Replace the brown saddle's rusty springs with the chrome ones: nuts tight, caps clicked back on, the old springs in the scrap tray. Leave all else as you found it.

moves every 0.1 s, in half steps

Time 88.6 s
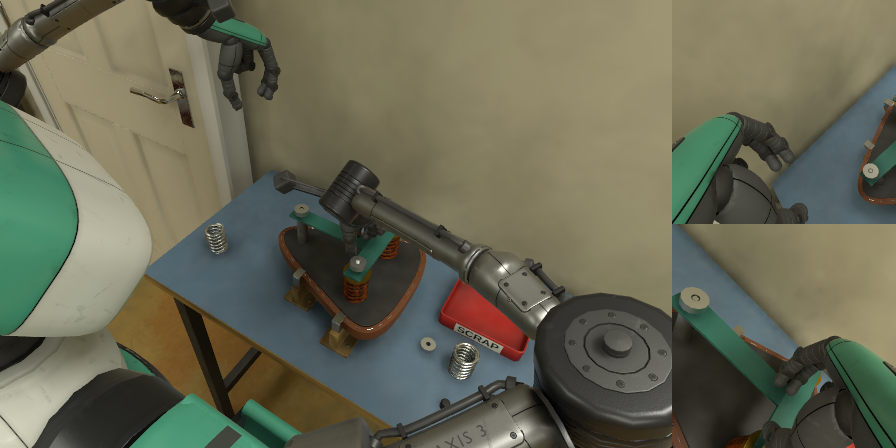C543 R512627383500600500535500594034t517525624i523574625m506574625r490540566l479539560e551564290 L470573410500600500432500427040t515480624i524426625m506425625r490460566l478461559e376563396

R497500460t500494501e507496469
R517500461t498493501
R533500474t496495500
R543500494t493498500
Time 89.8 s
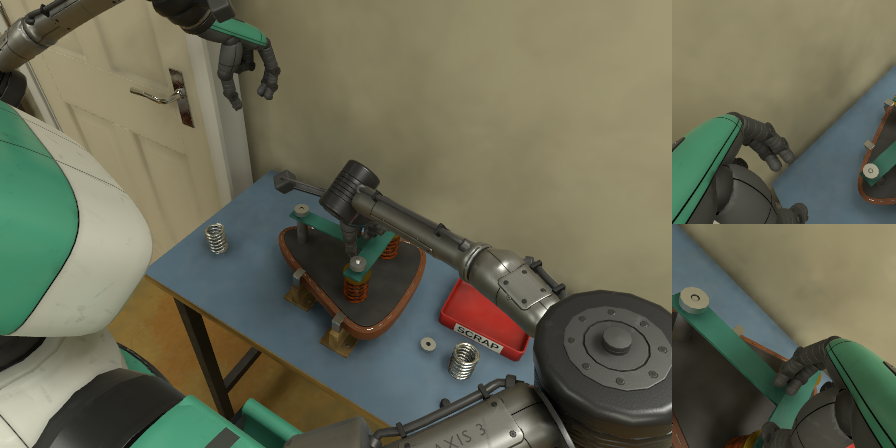C543 R513627384500600500535500594035t516524624i523574625m506574625r490540566l479539560e551563290 L470573410500600500432500427040t515480624i524426625m506425625r490460566l478461559e376563396

R495498461t500495501
R515500462t498495501
R534500476t496495500
R543500494t494499500
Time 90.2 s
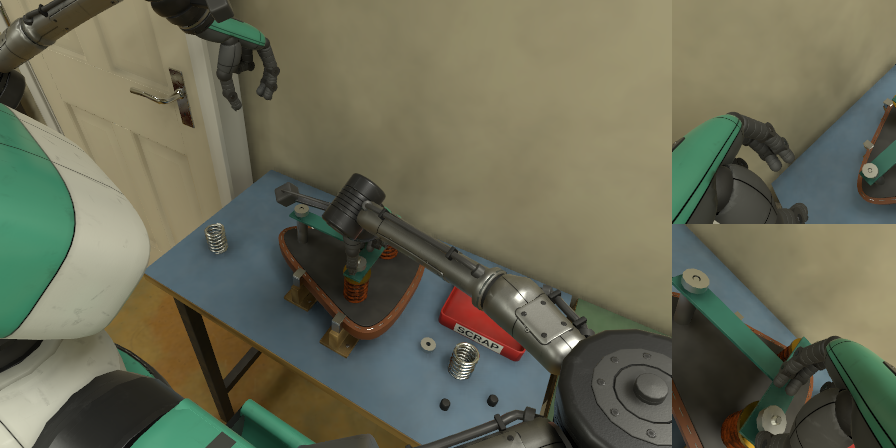C543 R515627376500600500535500594045t517514625i523574625m506574625r490540566l479539560e553565284 L470573410500600501431500427040t515480624i524426625m506425625r490460566l478461559e376563396

R538500515t496503499
R526500533
R505500539t500505500
R484498536t501504500e489490537
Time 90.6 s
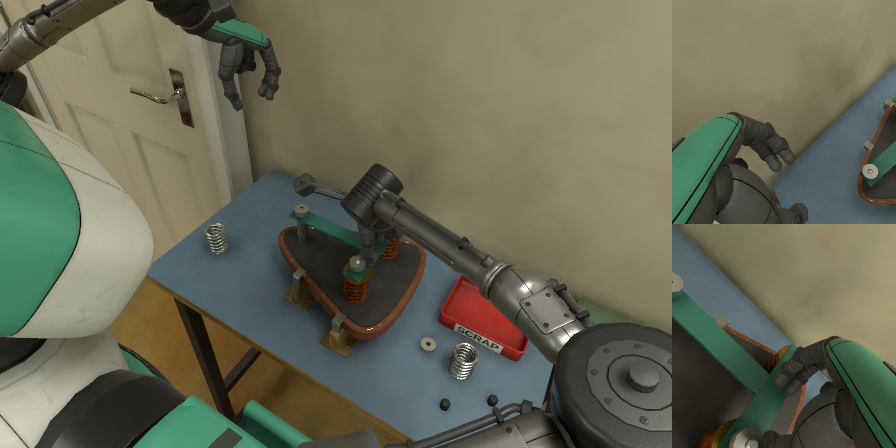C543 R519627383500600499535500594040t512519624i523574625m506574625r490540566l479539560e553565285 L470573410500600500432500427040t515480624i524426625m506425625r490460566l478461559e377563396

R469498521t502503500e488486530
R461498505t503501500e491488521
R467498483t502499500e497494503
R477500468e503496486
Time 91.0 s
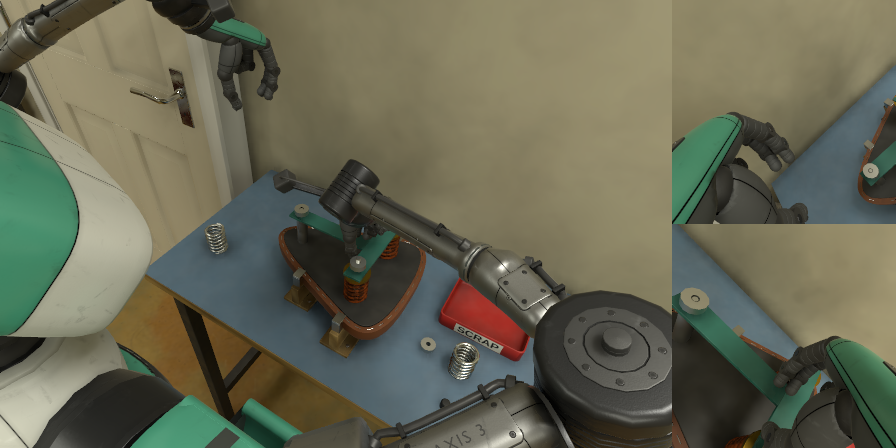C543 R512627383500600500535500594035t517524624i523574625m506574625r490540566l479539560e551563290 L470573410500600500432500427040t515480624i524426625m506425625r490460566l478461559e376563396

R497498460t500495501
R515500462t498495501
R534500476t496495501
R543502494
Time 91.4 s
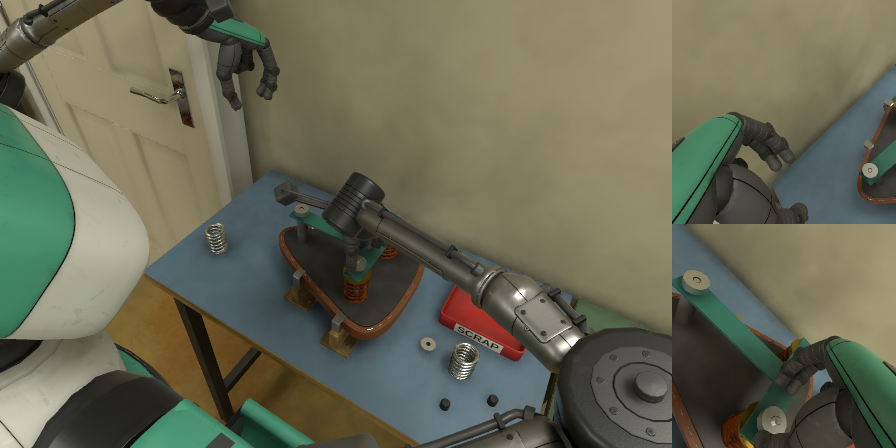C543 R515627376500600500535500594045t517514625i523574625m506574625r490540566l479539560e553564284 L470573410500600501431500427040t515480624i524426625m506425625r490460566l478461559e376563396

R538500515t494503499
R528500532t497506499
R505500539t500506499
R484500536t501504500
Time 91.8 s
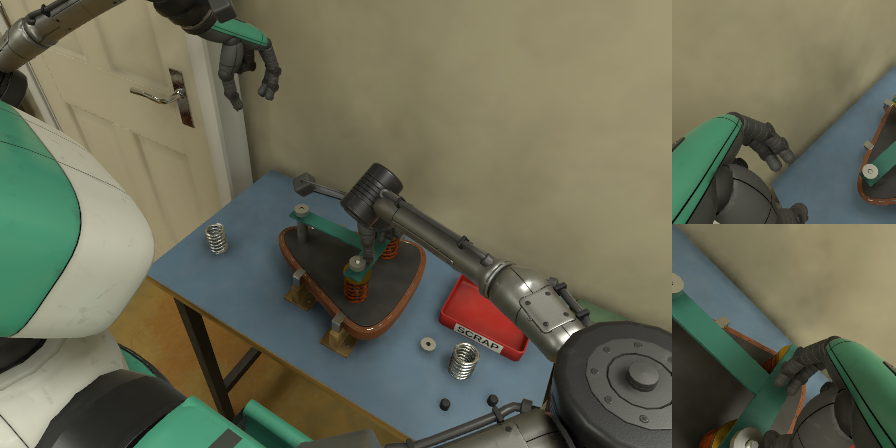C543 R519627382500600499535500594041t511518624i523574625m506574625r490540566l479539560e553565285 L470573410500600500432500427040t515480624i524426625m506425625r490460566l478461559e377563396

R469498521t502503500e488486530
R462498502t503501500
R467498483t503499500
R477500468
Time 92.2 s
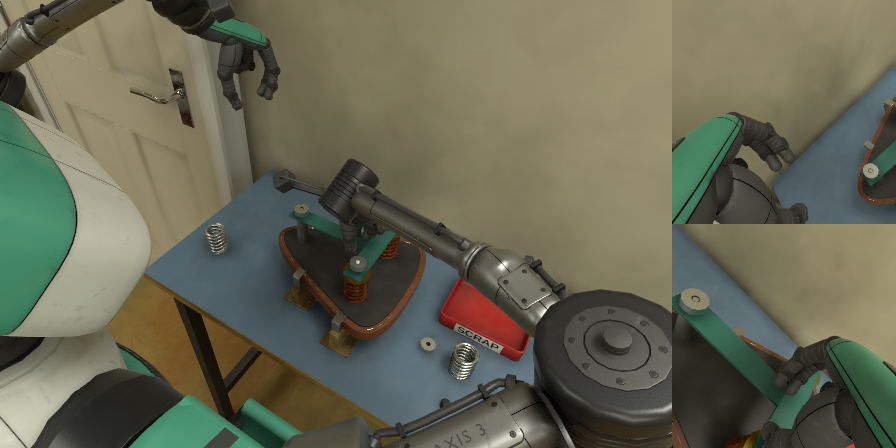C543 R512627383500600500535500594035t517524624i523574625m506574625r490540566l479539560e551563290 L470573410500600500432500427040t515480624i524426625m506425625r490460566l478461559e376563396

R498500462t500495501
R518500463t498495501
R534500476t497496501
R543500494t494499500
